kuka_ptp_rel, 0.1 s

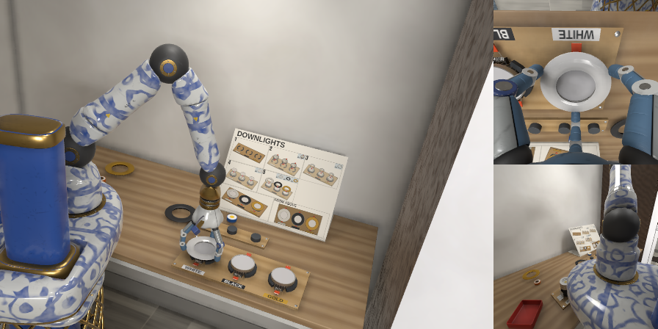R joints 78 38 -4 124 8 18 -132, 117 -366 43, 0 0 -100, 72 70 0, 108, tips 0 -62 147, 54 31 147, -54 31 147. Torso joints 591. Base. Camera -986 -443 899, 89 -1 -45, 5 -99 13

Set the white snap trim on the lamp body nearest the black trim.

PTP_REL {A1 0.03, A2 0.15, A3 0.04, A4 -0.01, A5 0.00, A6 -0.15, A7 0.00}
GRIP(93.2)
SET_thumb({thumb_x 0.0, thumb_y -3.5, thumb_z -0.1})
SET_index({index_x 4.7, index_y 2.4, index_z -0.1})
SET_middle({middle_x -4.9, middle_y 2.2, middle_z -0.4})
